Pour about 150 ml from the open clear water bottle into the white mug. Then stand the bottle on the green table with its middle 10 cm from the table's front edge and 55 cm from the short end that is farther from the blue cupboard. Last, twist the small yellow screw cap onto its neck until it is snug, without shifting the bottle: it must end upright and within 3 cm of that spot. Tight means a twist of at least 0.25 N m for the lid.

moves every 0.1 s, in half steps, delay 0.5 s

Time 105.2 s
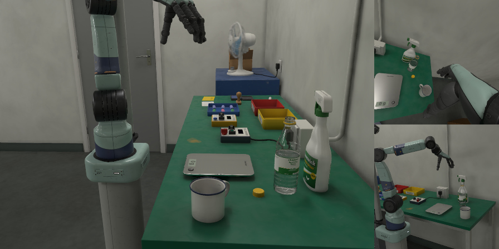C517 R498508458505600501583497444096t515488623i521606624m504606625r487607622l472604602e425474552

hold
R502502498
R505510489502504500500
R511526474502512498500
R520548453504520498500
R528572434505528495500
R538594417507534493500
R545612408507540489500
R555630403506542485500
R561644406508544479500
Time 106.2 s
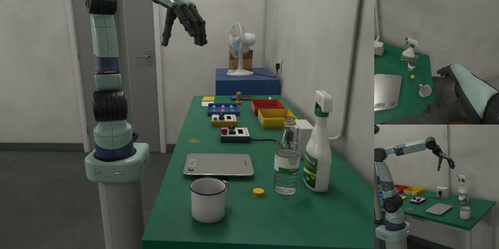C517 R499510456505600502581497441096t515488623i521606624m504606625r487607622l472604602e425474551

R570654413507542473500e516508381
R576656428508540465500e511514374
R584650445509536459500e506522366
R591640469512530450500e504530367
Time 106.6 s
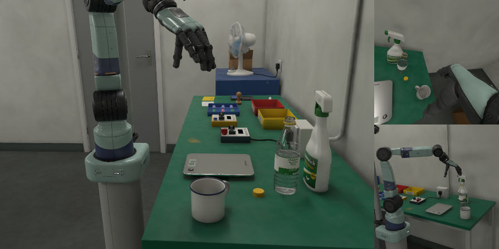C517 R505525443510599504568496427096t515488623i521606624m504606625r487607622l472604602e427473541

R596626494517524442500e502538369
R595606517520518435500
R593584537526514430500e493550380
R585560550528510430500e490554388
